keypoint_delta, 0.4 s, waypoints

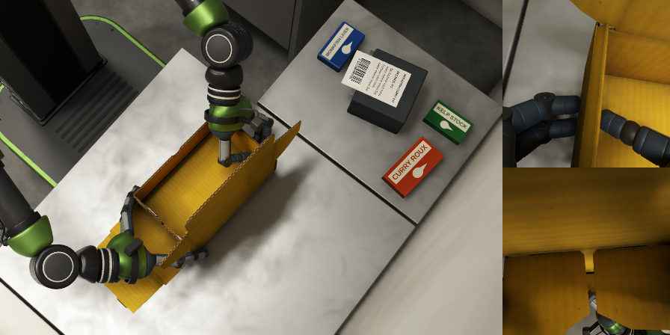R -146 1222 208, 54 56 63, -75 0 66, 126, tips 0 -85 139, 12 85 140, -12 88 137. L 15 1232 347, 43 81 -41, -64 -5 -77, 14, tips 0 18 129, 12 -12 130, -12 -14 130. Base. Camera 2030, 1 97 25, 100 -1 0

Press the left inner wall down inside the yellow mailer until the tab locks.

R499500501500499497503501500t500515507i500478509m500494503 L500500499508501510490500489t500486491i500512494m500513495 B500501500
